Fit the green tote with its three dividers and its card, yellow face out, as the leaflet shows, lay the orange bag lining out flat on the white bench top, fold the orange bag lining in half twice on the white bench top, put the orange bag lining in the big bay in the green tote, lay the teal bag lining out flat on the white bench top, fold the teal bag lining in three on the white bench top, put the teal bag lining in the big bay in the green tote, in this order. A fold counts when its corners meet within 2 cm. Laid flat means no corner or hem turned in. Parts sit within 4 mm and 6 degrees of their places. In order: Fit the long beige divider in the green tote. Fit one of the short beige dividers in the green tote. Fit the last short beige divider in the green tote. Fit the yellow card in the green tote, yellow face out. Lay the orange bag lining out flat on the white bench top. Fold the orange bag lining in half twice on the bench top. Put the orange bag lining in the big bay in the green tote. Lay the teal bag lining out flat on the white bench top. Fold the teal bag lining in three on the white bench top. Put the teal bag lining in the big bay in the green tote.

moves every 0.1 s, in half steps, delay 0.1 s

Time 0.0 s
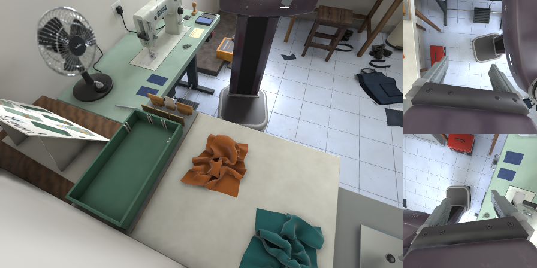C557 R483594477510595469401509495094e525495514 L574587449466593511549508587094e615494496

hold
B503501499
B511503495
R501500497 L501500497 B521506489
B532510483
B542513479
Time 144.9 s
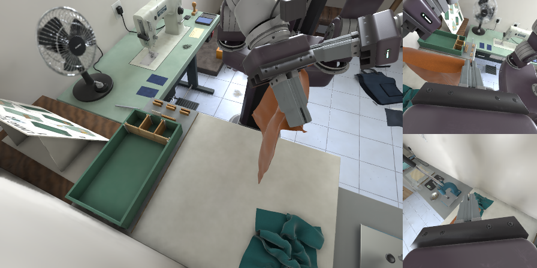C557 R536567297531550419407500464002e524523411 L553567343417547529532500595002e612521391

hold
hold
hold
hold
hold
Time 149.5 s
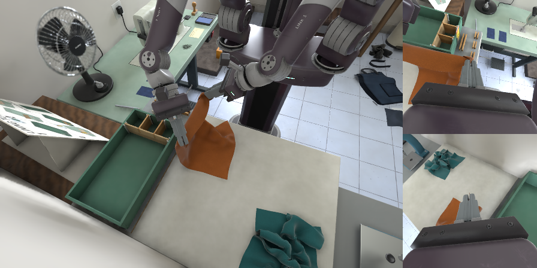C557 R482620320527567431407500463002e497536402 L499620368428564525533500595002e581534382

L501498502
hold
hold
hold
R531512484 L531512484499500498500
R561526467501500502500 L560526465499500496500
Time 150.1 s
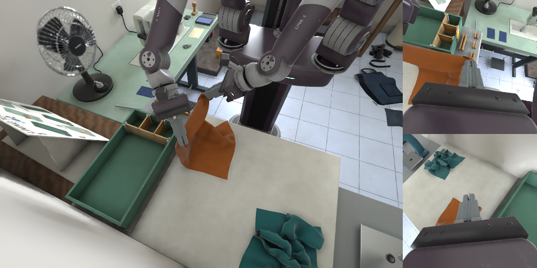C557 R482620320527567431407500463002e498536401 L500620368428564525533500595002e582534382

R576534457 L576532454
R577534458501502502500 L576536457499500496500
R571536464 L570540462
R565538469500500500500 L564546467
R558542472 L556550471
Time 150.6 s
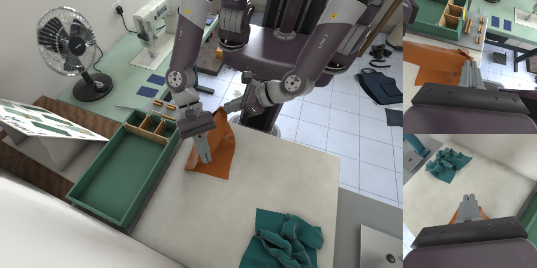C557 R501630309526568432407500464002e506542392 L518630356429567524532500595002e587537374

R553546473 L555556472
R555550475 L553558473
R553548476 L552556475
R552544477 L550552476
R547540479 L547550479
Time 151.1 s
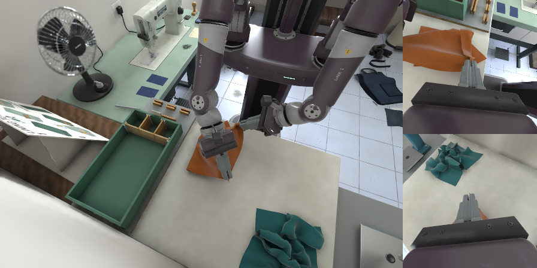C557 R515643301527568432407500463002e512551383 L532645349429567524532500595002e590547363

R544532481 L543544482
R540528485 L538538483
R535522486 L537536482
R532522486 L534534484499500498516
R521512490 L526522499
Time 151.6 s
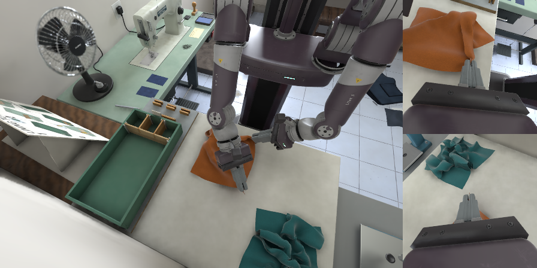C557 R526651296526568432407500463002e518558378 L543656343430567524532500595002e595555354

R507504499 L516510516500500500518
L512504529
L512504537
L516500541
L519492539500496497500
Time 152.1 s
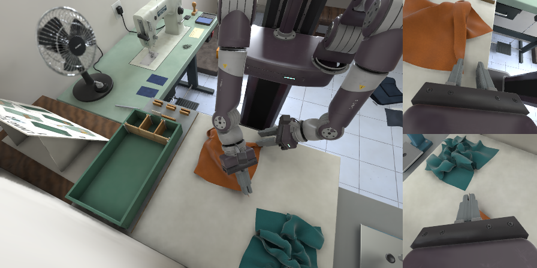C557 R527652295526568432407500463002e519559378 L547659348429567524532500595032e597555356

L519476526499490496500
L518462509499480493500
L513458494501468492500
L511462485499460490500
L511466483499456490500
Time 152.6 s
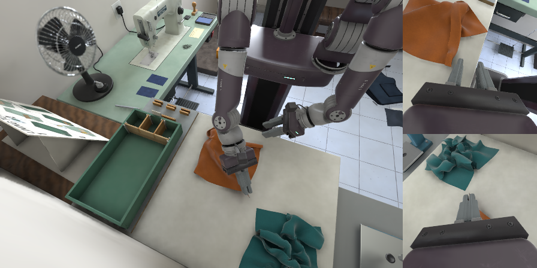C557 R527652295527568432407500463002e519559378 L552652351430571510514499599032e600544367

L513468484499456490500
L509478489498472494500
L503490497
hold
hold
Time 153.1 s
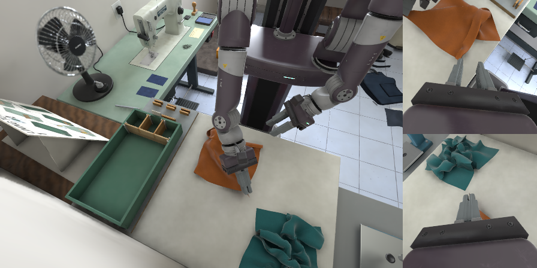C557 R527652296527568432407500463002e519559378 L554646348434574492489500599032e602539375

L498498501500500500500
L500498503
hold
R500496503
hold
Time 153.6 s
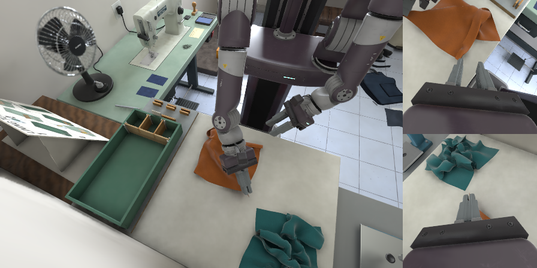C557 R527652295526568432407500463002e519559378 L554646348434574493489500599032e602539375

hold
hold
L482500481500516500490
L465504461500534500481
L460508453500542500500
L463510456500540500495
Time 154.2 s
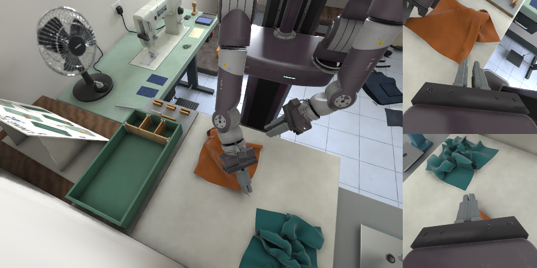C557 R527652296526568432407500464002e519559378 L549647343433574503505500600013e598542366

L465514462500530500500
L469518466500520500494
R501498504 L470522470498514501500
L472526473498512501500
L480530483498508501500
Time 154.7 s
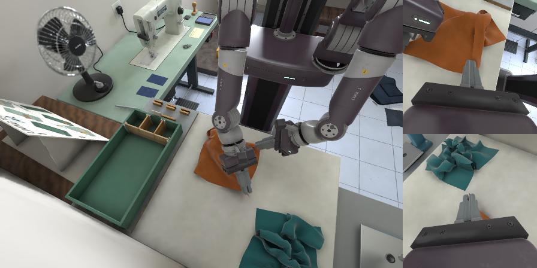C557 R527652296526568432407500464002e519559378 L540652333436575519528499596000e592551354

L491532492
L496532498
L501530504
L506518513500496500500
L511506525500492500500
